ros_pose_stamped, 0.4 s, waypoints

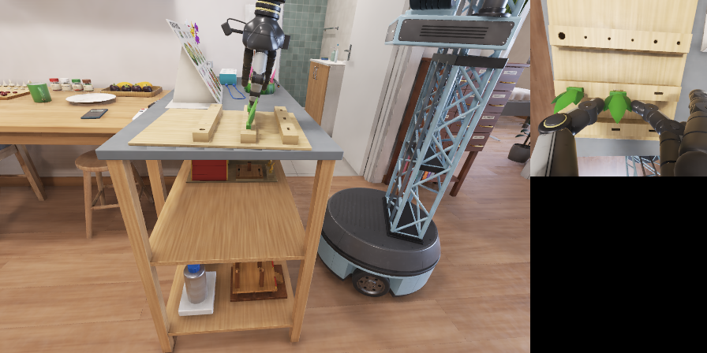R 512 549 945, 13 5 -99, 37 -93 0, 43, tips 0 -36 175, 30 117 163, 0 30 177, -30 117 163. Base. Camera 262 1193 1072, 27 -83 -48, -94 -33 5
pose: {position: {x: 0.5124, y: 0.5486, z: 0.9449}, orientation: {x: -0.980, y: -0.189, z: -0.068, w: 0.012}}
gripper: {position: 0.0427}
thumb: {thumb_x: 0.0000, thumb_y: -0.0358, thumb_z: 0.1753}
index: {index_x: 0.0303, index_y: 0.1168, index_z: 0.1634}
middle: {middle_x: 0.0000, middle_y: 0.0302, middle_z: 0.1774}
ring: {ring_x: -0.0303, ring_y: 0.1169, ring_z: 0.1634}
base: {forward: 0.0000, left: 0.0000, turn_left: 0.000}

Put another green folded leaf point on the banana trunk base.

pose: {position: {x: 0.5213, y: 0.5140, z: 1.0096}, orientation: {x: -0.986, y: -0.152, z: -0.069, w: 0.010}}
gripper: {position: 0.0280}
thumb: {thumb_x: 0.0000, thumb_y: -0.0246, thumb_z: 0.1727}
index: {index_x: 0.0303, index_y: 0.1052, index_z: 0.1712}
middle: {middle_x: 0.0000, middle_y: 0.0133, middle_z: 0.1725}
ring: {ring_x: -0.0303, ring_y: 0.1054, ring_z: 0.1710}
base: {forward: 0.0001, left: 0.0000, turn_left: 0.000}
